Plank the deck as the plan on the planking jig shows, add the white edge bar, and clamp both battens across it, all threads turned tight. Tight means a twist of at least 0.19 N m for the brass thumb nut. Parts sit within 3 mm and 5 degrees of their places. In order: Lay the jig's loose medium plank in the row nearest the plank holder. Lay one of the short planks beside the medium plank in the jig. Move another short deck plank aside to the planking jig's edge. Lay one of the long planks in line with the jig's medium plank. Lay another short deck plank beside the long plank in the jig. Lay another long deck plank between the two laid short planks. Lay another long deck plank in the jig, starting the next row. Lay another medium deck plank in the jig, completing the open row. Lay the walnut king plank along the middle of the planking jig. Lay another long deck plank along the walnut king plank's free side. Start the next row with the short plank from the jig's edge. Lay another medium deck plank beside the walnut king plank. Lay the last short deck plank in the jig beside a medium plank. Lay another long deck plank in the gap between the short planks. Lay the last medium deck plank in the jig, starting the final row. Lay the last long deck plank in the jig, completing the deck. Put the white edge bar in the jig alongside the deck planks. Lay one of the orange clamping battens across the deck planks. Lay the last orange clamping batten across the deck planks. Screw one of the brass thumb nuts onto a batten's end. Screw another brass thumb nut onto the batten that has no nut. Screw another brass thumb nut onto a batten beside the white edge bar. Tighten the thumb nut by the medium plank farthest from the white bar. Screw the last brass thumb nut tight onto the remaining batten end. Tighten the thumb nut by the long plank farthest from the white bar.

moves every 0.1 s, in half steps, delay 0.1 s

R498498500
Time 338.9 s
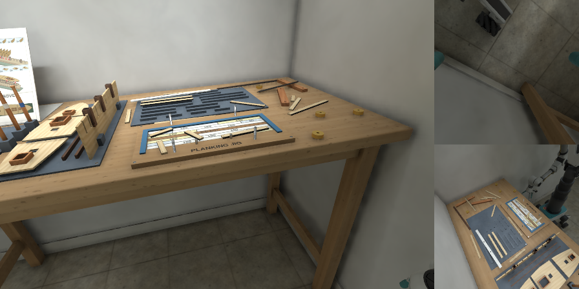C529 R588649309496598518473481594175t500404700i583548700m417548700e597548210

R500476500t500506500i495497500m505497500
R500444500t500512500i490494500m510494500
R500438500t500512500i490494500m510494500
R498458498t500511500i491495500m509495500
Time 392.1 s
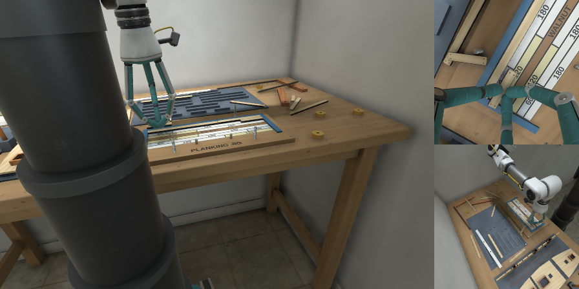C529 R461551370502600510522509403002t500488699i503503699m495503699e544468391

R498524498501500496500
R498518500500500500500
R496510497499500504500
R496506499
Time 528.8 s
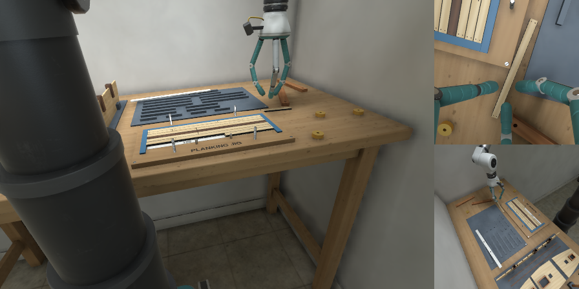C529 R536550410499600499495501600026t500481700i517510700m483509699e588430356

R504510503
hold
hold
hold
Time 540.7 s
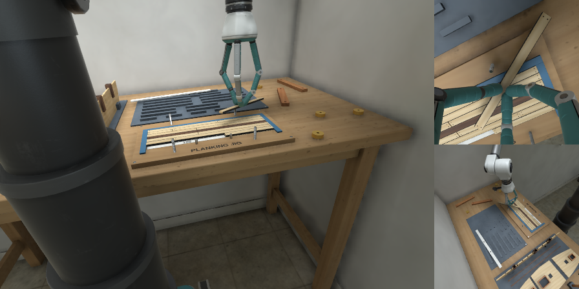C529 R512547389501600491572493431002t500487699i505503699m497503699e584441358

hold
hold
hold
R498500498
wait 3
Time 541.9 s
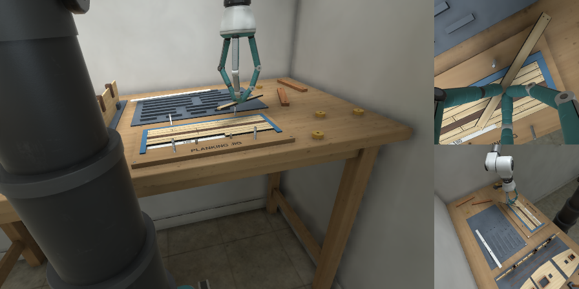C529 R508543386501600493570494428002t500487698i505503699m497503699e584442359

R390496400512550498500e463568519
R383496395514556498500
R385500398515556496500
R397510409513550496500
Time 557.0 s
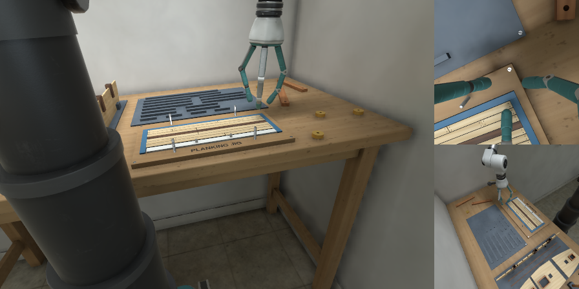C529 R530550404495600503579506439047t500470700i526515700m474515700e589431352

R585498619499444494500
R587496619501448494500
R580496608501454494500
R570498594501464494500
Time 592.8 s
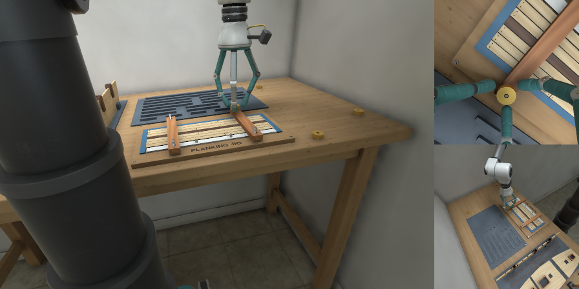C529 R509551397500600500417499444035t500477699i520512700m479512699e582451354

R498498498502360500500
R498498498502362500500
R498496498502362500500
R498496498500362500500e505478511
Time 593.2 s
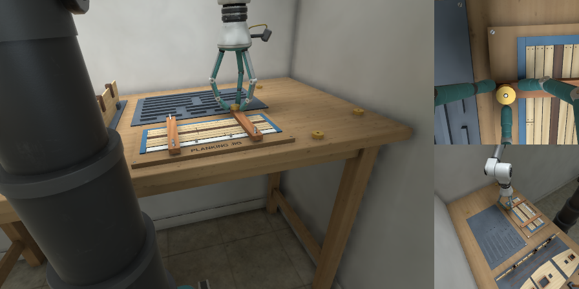C529 R509551397500600500487500401035t500477699i520512700m479512699e582449356

R498498498500360500500
R498498498500362500500
R498498498500362500500
R498496498500362500500
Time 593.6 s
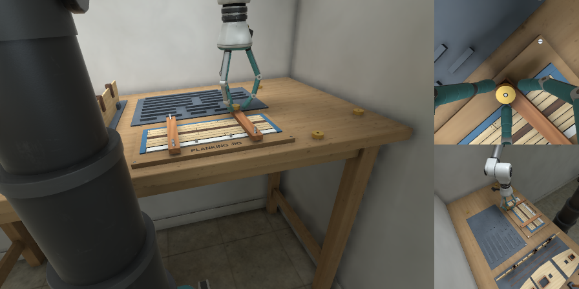C529 R509551397500600500565500424035t500477699i520512700m479512699e582446358

R498498498500360500500
R498498498500360500500
R498498498500362500500
R499498496500362500500
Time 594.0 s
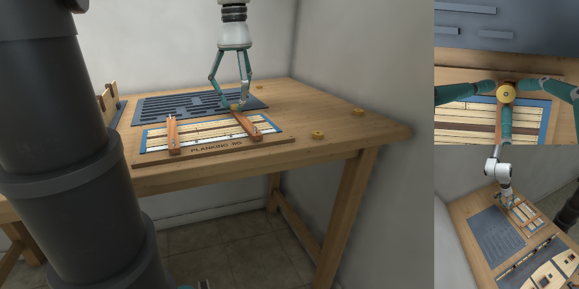C529 R509551397500600500600500499035t500477699i520512700m479512699e582445360

R498498498500362500500
R498498498500360500500
R498496498500360500500
R498498498500362500500
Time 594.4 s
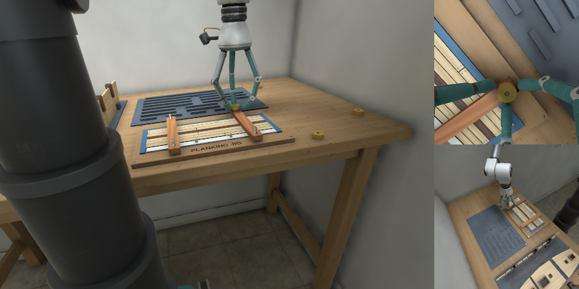C529 R509551397500600500567500574035t500477699i520512700m479512699e582443361

R498498498500362500500
R498498498500362500500
R498496498500360500500
R498496498500386500500
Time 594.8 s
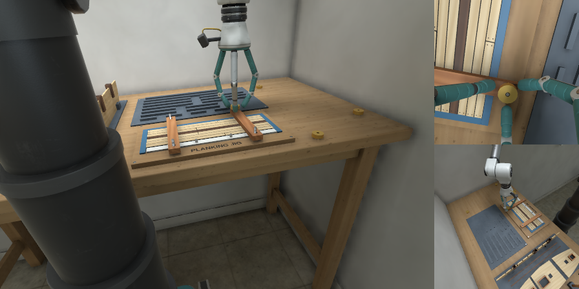C529 R509551397500600500489500599035t500477699i520512700m479512699e582442362

R498498498500432500500
R498498498500472500500
hold
hold
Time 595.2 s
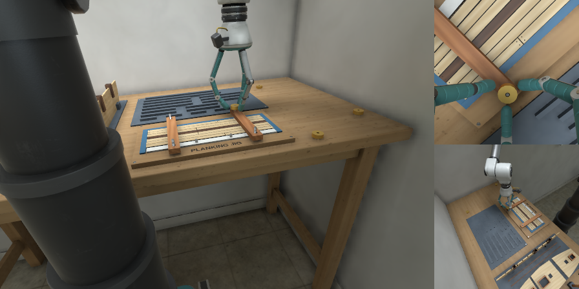C529 R509551397500600500451500587035t500477699i520512700m479512699e582441362

hold
Rt500504500i496497500m504498500
hold
Rt500504500i496498500m504498500
Rt500504500i495498500m504498500
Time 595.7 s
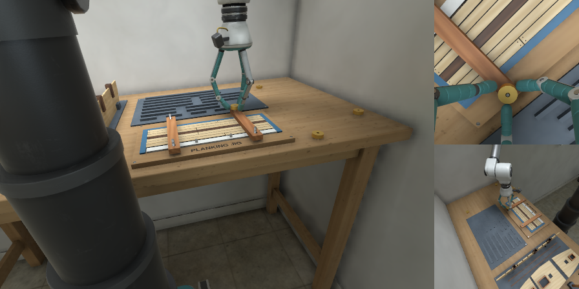C529 R509551397500600500451500587027t500480699i517509700m482510699e582441362

Ri495498500m504498500
Rt500504501i500500499m504497500
Rt500504501m500500499
Rt500503499i492496498m506497498
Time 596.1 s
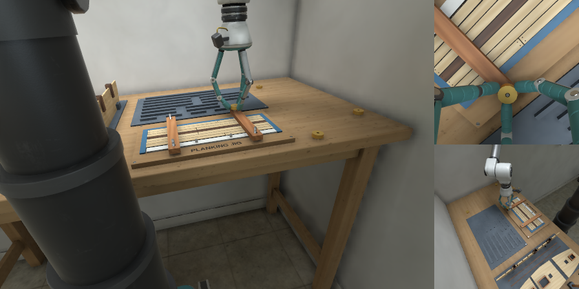C529 R509551397500600500451500587023t500484700i516509700m485509700e582441362

Rt500506497i486492496m511494496
Rt500507497i486492496m512493496
R498498498500526500500t500507497m512494496
R498498498500570500500m511495496e502494500
R498498498500610500500
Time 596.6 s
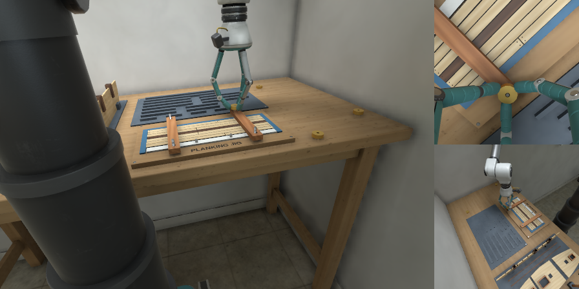C529 R509551397500600500458500591020t500485699i515508700m486508699e582441362

R498496498500630500500
R498496498500638500500
R498498498500640500500
R498498498500640500500
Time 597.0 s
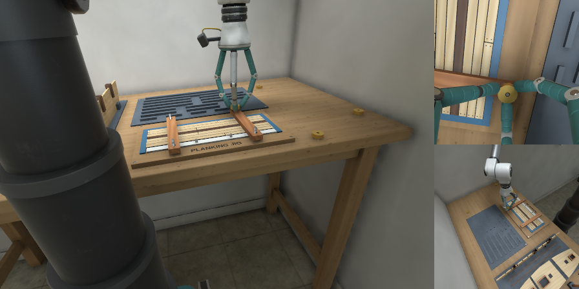C529 R509551397500600500534500594020t500484699i516507700m486508699e582442362

R500496498500638500500i486495496m510495497
R500496498500638500500
R500496498500640500500
R500498498500640498500t500509497i484495495m511495496
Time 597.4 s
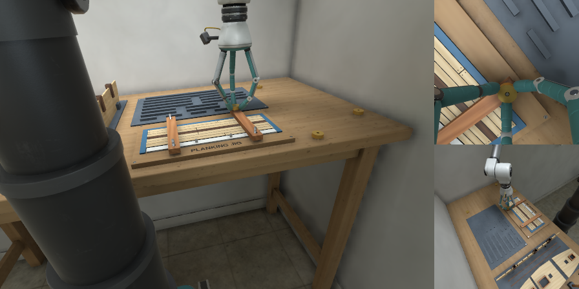C529 R509551397499600500593501537020t500484699i515507700m486508699e582444360

R500498498500640498500t500511497i483494495m512494496
R500498498500640498500t500512496i482493494m514494495
R500496498500640500500
R501496496500640500500m515494495
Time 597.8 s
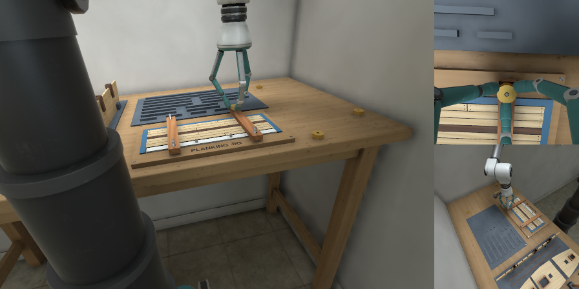C529 R508551397500600500589500455020t500484699i515507700m486507699e582446358

R501496496500638500500
R501496496500638498500
R501496496500640498500
R501496496500640500500e503502490
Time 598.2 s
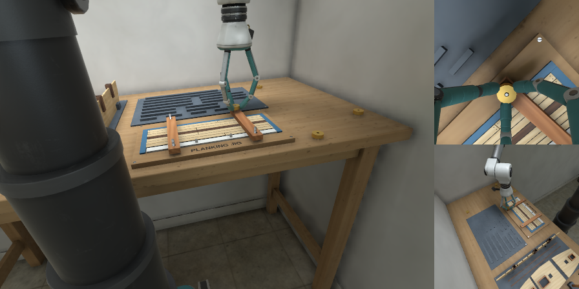C529 R508551397500600500525500403020t500484699i514507700m486507699e582448357

R501496496500640500500
R501496496500640500500
R501496496500640498500
R501496496500638498500
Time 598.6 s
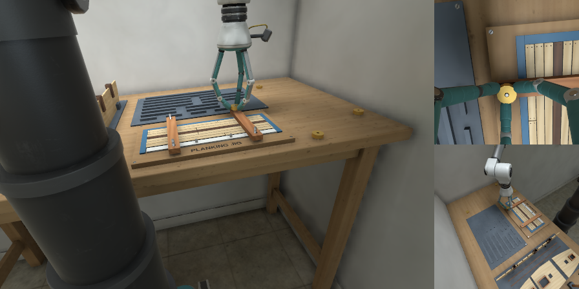C529 R509551397500600500444500417020t500484699i514508700m485507699e582450355

R499496496500638500500
R499496494500640500500m517494494
R499496496500640500500
R499496496500614500500
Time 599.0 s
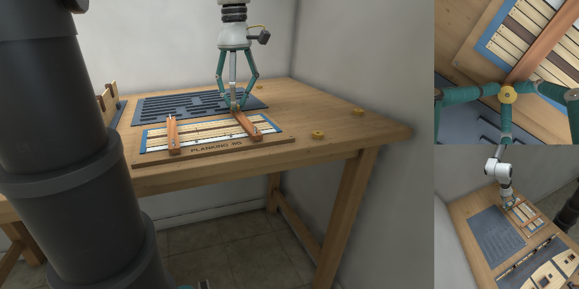C529 R509551397500600500401500487020t500485698i514508700m485508699e582453353

R499496496500568500500e503498496
Rt500508497i486492495m514494495
R499496496500508500500t500507498i487493496m513495496
Rt500506498i488494496m512495496
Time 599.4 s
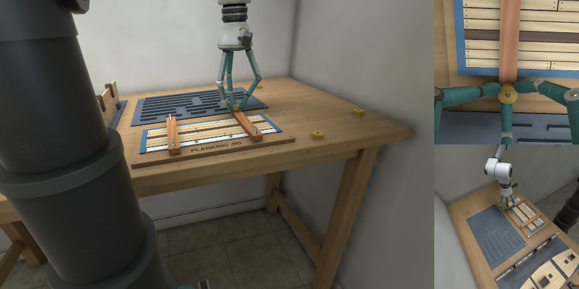C529 R509551397500600500404500528020t500485698i515508700m486509699e582453352

Rt500508498i485493495m513494496
Rt500509497i484492494m515493494
Rt500504498i492496497m508496497
Rt500499500i501500500m501500500
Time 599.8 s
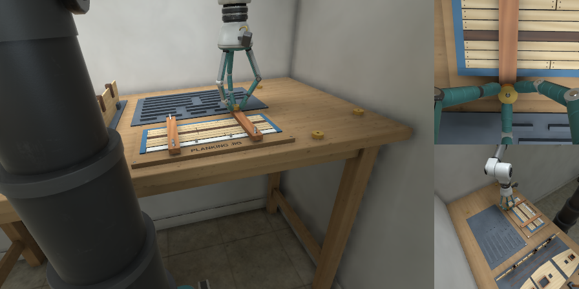C529 R509551397500600500404500528023t500484698i516509700m484510700e582453352

Rm499500500
Rt500498500i501501500m499501500
Rt500498500i502501500m499501500
Rt500497500i503501500m499501500
Rt500495501i505503500m496503500
Rm497502500
Rt500497500i502501499m498501499
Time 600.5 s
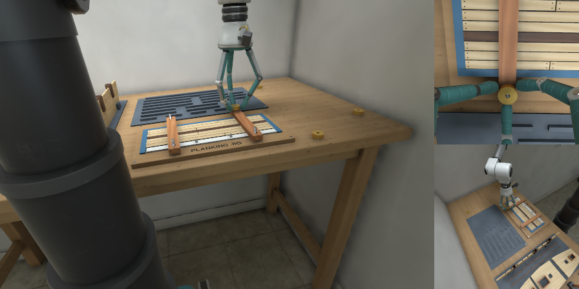C529 R509551397500600500404500528032t500479699i520512700m480512700e582453352

Rt500498500
hold
hold
R498498498500474500500
R498498498500430500500
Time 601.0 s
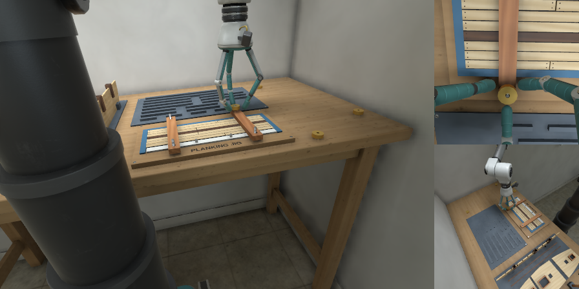C529 R509551397500600500403500524035t500476699i521512699m480512699e582453352

R498498498500390500500
R498498500500370500500
R498498498500364500500
R498498498500362500500
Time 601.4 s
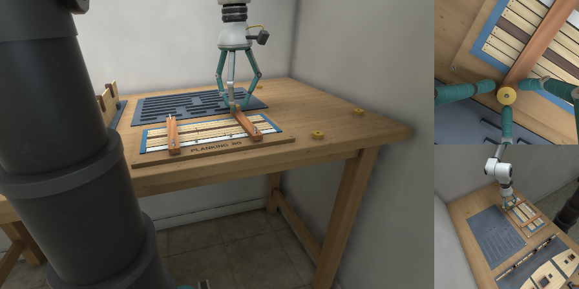C529 R509551397500600500411500455035t500476699i521512699m480512699e582451354

R498496498502360500500
R498498498502360500500
R498498498502360500500
R498498498500362500500
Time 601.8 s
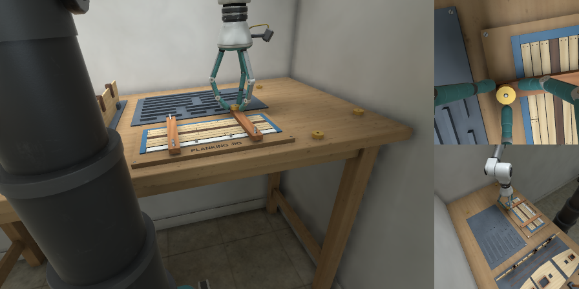C529 R509551397500600500475500403035t500476699i521512699m480512699e582449356

R498496498500362498500
R498498498500362500500
R498498498500360500500
R498498498500362500500
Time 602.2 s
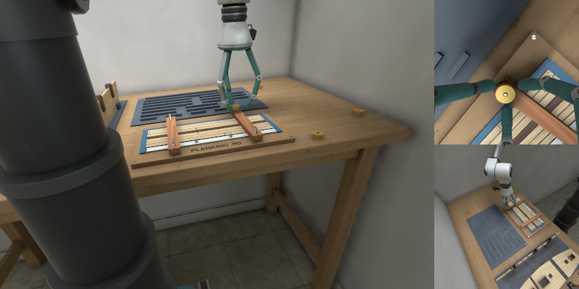C529 R509551397500600500556500417035t500476699i521512699m480512699e582447358

R498498498500362500500
R498498498500362500500
R498498498500360500500
R499498496500360500500
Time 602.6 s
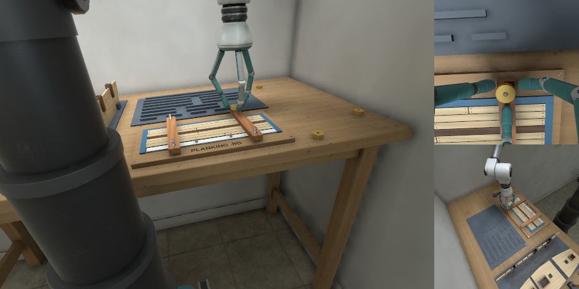C529 R509551397500600500599500487035t500476699i521512699m480512699e582446359

R498498498500360500500e503482508
R498498498500362500500
R498498498500362500500
R498498498500362500500
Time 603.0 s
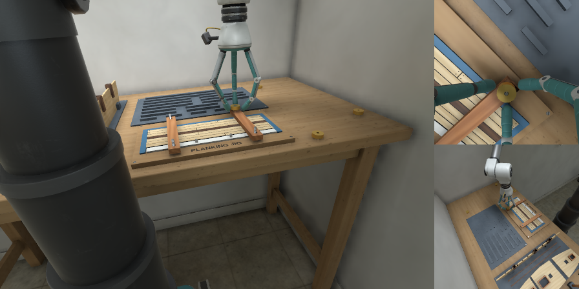C529 R509551397500600500576500565035t500476699i521512699m480512699e582443361

R498498498500360500500
R498498498500360500500
R498498498500362500500
R498498498500362500500
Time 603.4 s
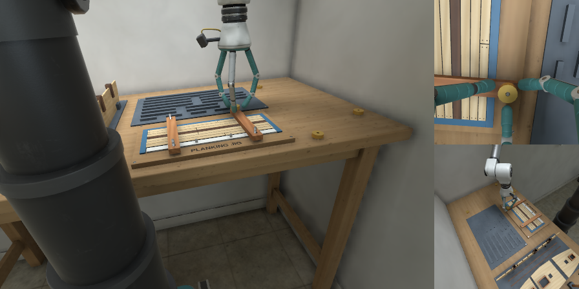C529 R509551397500600500501500600035t500476699i521512699m480512699e582442362

R498498498500386500500
R498496498500432500500
hold
R498498498500492500500
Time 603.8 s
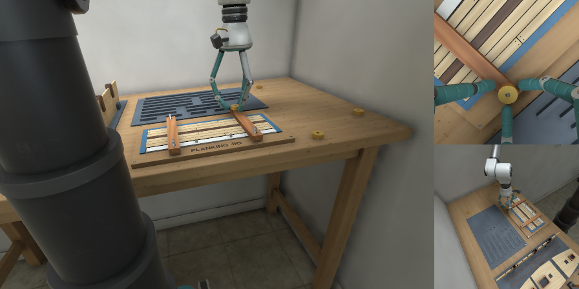C529 R509551397500600500453500588035t500476699i521512699m480512699e582441362

R498498498
hold
hold
Rt500504500i496498500m504497500
hold
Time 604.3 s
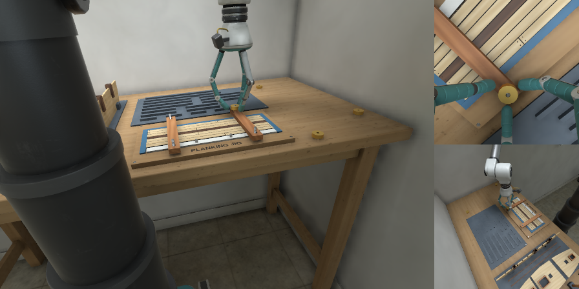C529 R509551397500600500452500587033t500477699i520511699m480512699e582441362

Rt500504500i496498500
Rt500504500i496498500m504498500
Rt500504500i496498500m504498500
Rt500504500i501500500m504498500
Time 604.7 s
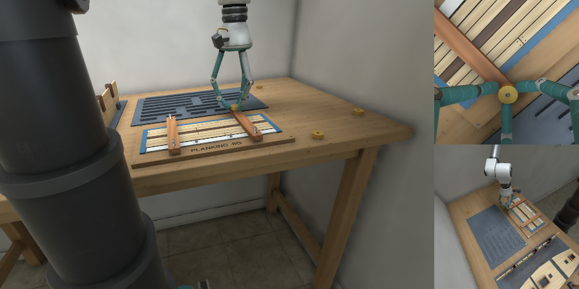C529 R509551397500600500452500588023t500483699i516509700m485509700e582441362

Rt500500501i501500500m499500500
Rt500503499i493496498m506497498
Rt500508497i487493496m511494496
Rt500507498i490494497m510494497
R498498498500526500500t500507497i489494496m511494496
R496498497500570500500
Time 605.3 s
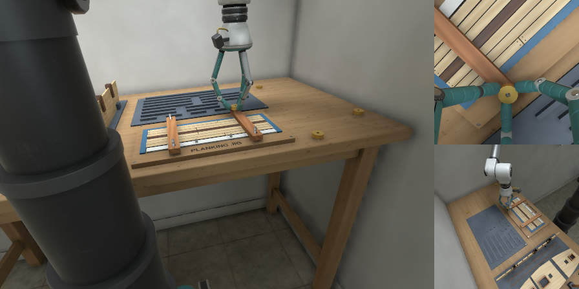C529 R509551397500600500455500589020t500485699i516508699m486508699e582441362

R496498497500608500500t500507498
R496496497500628500500
R498496498500636500500
R498496498500638500500
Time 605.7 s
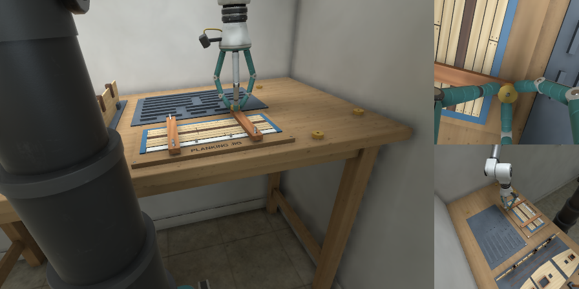C529 R509551397500600500524500597020t500484699i516508699m486508699e582443361

R498498498500638500500e503500494
R498498498500636500500
R498496498500636500500
R500496498500638500500i487495496
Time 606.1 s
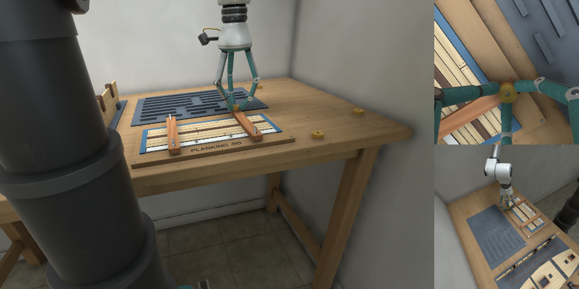C529 R509551397499600500588501548020t500484699i516508699m487507699e582444360

R500496498500638500500
R500498498500638498500
R500498498500638498500t500510497i486495496m511494496
R500496498500638498500t500511496i484494495m513493495
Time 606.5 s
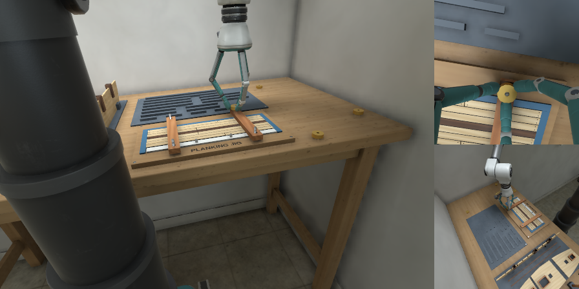C529 R508551397500600500594500466020t500484699i515508699m486507699e582446359

R500496498500636500500t500512496m514493495
R501496496500636500500
R501496496500638500500i485493494
R501496496500638500500m515493494
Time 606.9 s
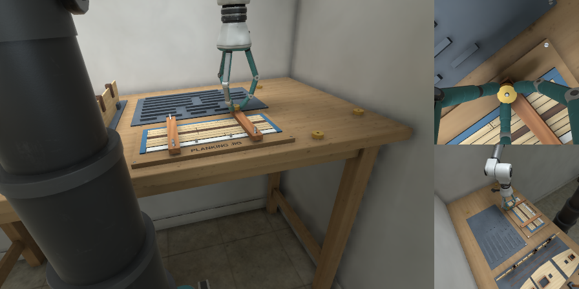C529 R508551397499600500539500408020t500484699i515508699m486506699e582448357

R501496496500638500500
R501496496500636498500e501504494
R501496494498636498500
R501496496498638500500
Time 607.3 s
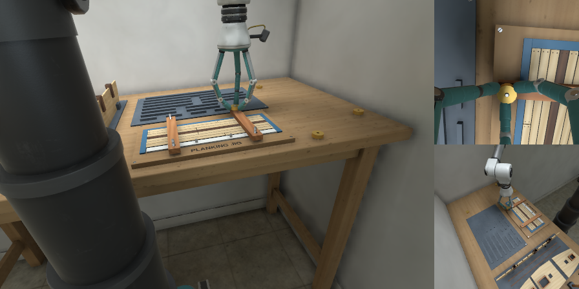C529 R509551397500600500458500409020t500484699i514508699m485506699e582449356

R501496494500638500500i486492494m516494494
R501496494500638500500
R499496494500636500500
R499496494498638500500
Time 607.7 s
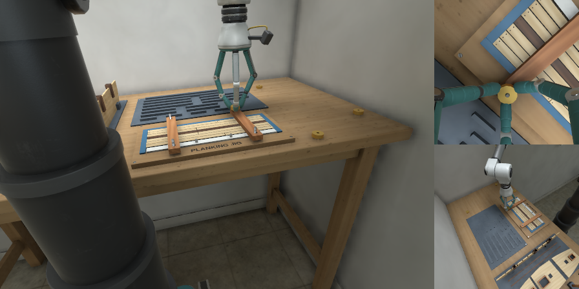C529 R509551397500600500404500471020t500485699i515508699m486507699e582452354

R499496494498612500500
R497496494500568500500
R497496495t500510497i485490494m516492494
hold
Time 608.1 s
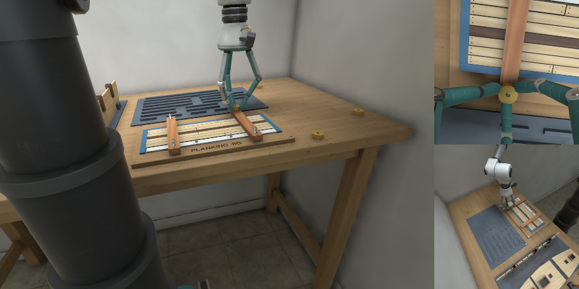C529 R509551397500600500402500521019t500485699i515508699m486508699e582454352

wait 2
Rt500505498i492495497m508496497
Rt500501500i500500501m500500501
Rt500499500i501500500m499500500
Rt500499500i501501500m499501500
R499496496t500498499i502501499m499501499
Rt500498500i503502500m499501500
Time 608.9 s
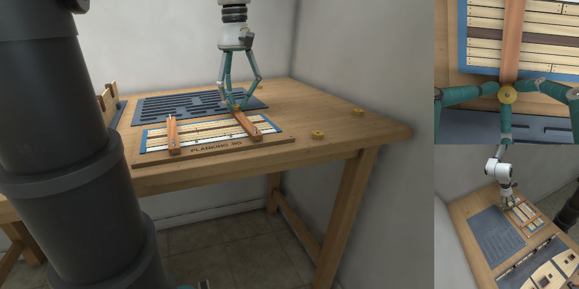C529 R509551397500600500402500521025t500482699i517509699m483509700e582454352

Rt500493500i505503500m495504499
Rm495503500
Rm497502500
hold
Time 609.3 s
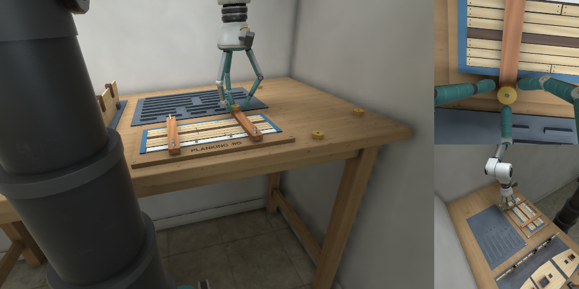C529 R509551397500600500402500521037t500475699i522512699m479512699e582454352

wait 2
R500488500500498500500
R501470504500494500500
R509460525500478500500
R520458557500450498500
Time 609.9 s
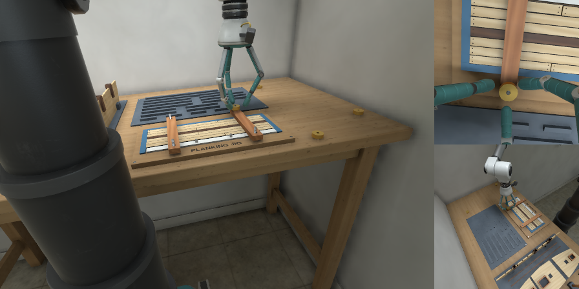C529 R509548398500600500401500516037t500475699i522512699m479512699e582452353

R531468585500424498500
R537482598500404500500
R539492600500394500500
R537496596500388500500
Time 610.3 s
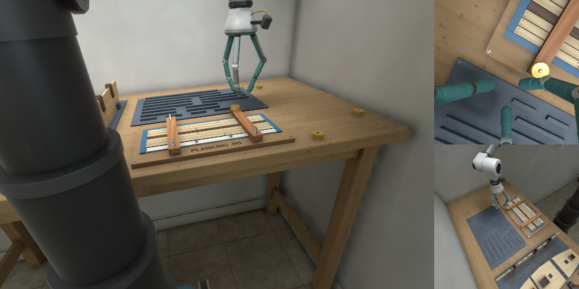C529 R516544414500600500406500465037t500475699i522512699m479512699e581450358

R536496590502386500500
R533498585502386500500
R533498583502386500500
R531496581502388500500
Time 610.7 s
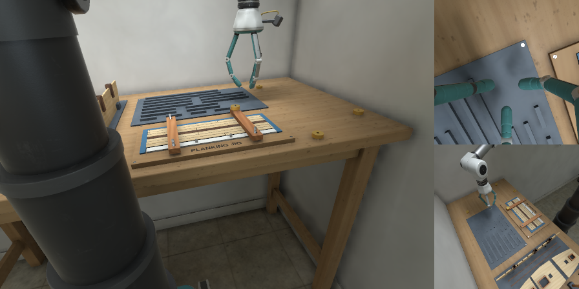C529 R522544431500600500450499413037t500475699i522512699m479512699e577451364

R531496581502388500500
R531498581502386498500
R531498581502386498500
R533496583502386498500
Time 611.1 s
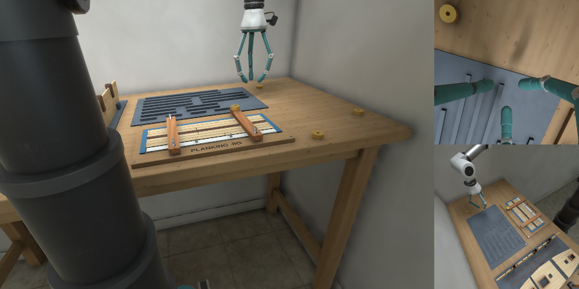C529 R528544445500600499517499401037t500475699i522512699m479512699e572452370

R534496589502386500500
R538496594502386500500
R538504594502392500500
R536518592502400500500
